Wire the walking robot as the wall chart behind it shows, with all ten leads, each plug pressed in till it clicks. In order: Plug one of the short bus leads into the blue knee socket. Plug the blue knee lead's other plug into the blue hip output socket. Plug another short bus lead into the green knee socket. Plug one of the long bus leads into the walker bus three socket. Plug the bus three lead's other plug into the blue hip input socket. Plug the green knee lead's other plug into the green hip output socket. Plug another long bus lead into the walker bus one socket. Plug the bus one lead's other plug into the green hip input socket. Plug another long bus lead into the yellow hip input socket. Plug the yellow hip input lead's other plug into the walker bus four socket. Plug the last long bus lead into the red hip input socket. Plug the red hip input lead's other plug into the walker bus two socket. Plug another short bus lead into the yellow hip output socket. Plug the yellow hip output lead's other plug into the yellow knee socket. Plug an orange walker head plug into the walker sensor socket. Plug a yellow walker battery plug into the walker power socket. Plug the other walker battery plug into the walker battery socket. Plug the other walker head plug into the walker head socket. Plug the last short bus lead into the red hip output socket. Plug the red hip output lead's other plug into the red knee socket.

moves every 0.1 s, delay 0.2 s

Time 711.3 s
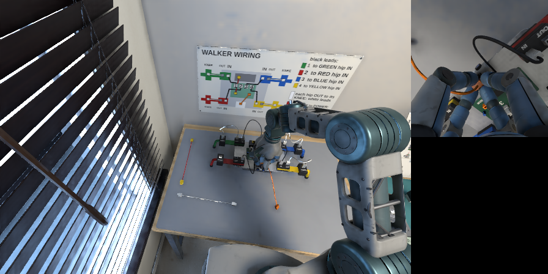C549 R561678367500600500515500599007t500484658i516500659m500510658r484500659e574571310

Rt500510496i484500492m500488493r516500492
Rt500518491i471500482m500477483r529500482
Rt500524486i462500473m500468474r538500473
hold
R500499499
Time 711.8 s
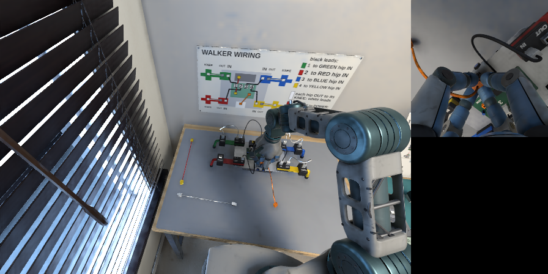C549 R561678367500600500515500599003t500486656i515500658m500508657r485500659e574571310

R500495498
R500490498
R500487500
R500489501
hold
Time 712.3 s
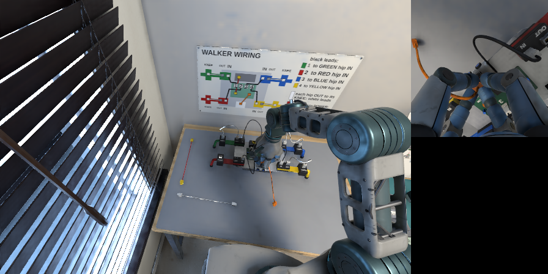C549 R561675367500600501515499599002t500486656i514500658m500508657r485500658e574569308

hold
hold
hold
hold
Rt500520488i480500487r521500487
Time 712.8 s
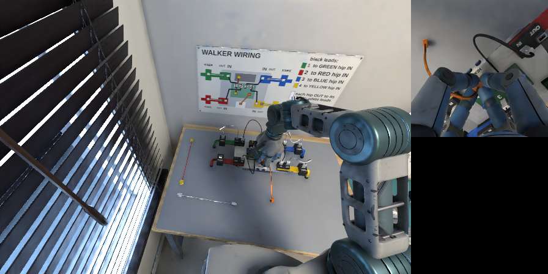C549 R561674367500600500515500599002t500486656i514500658m500508657r485500658e574569308

Rt500520489i506500500r494500500
hold
Ri506500500r494500500
Ri506500499r494500499
Ri506500499r494500499
Ri508500500r493500500
